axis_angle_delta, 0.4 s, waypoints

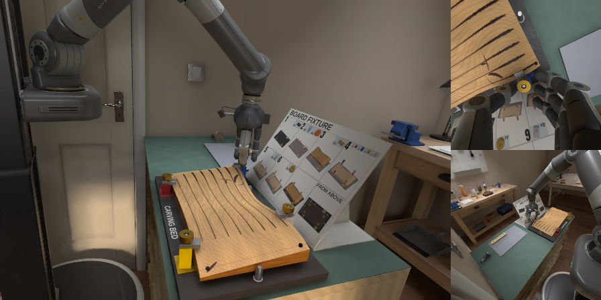R 568 -304 108, 0 0 -100, 66 75 0, 33, tips 0 -30 176, 30 27 178, 0 27 178, -30 26 177. Base. Camera 71 -995 407, 49 81 -32, 87 -49 9

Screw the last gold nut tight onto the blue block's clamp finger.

position: 0.5 -0.1 -0.2; rotation: 0.00 0.00 1.00 30.1; gripper: 2.2; thumb: 0.0 0.6 -0.1; index: 0.0 -0.5 0.0; middle: 0.0 -0.5 0.0; ring: 0.0 -0.4 0.0
base: 0.0 0.0 0.0
